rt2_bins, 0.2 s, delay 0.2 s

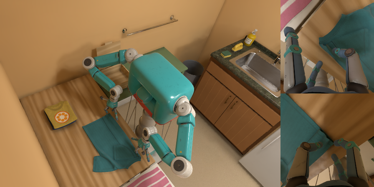R 280 -160 68, 21 1 -98, -98 3 -21, 36, tips 0 -25 123, 32 0 123, 0 25 123, -97 0 107. L 272 221 65, 20 1 -98, 98 0 20, 40, tips 0 27 123, 93 0 111, 0 -27 123, -97 0 108. Base. Camera 783 604 1374, -47 -46 -76, -80 59 14

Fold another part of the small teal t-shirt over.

0 128 128 134 129 132 128 183 128 128 128 128 128 128 128 128 128 128 128 128 129 128 134 128 132 128 174 128 128 128 128 128 128 128 128 128 128 128 128 128 128 128
